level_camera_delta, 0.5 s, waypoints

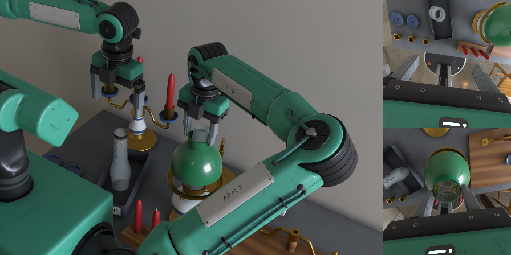R 87 802 1013, 0 100 0, 85 0 -52, 55. L -112 738 1033, 0 100 0, 85 0 -52, 110. Camera 1105, 5 61 79, 100 -8 0

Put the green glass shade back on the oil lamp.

R500541499500500500490 L500500500
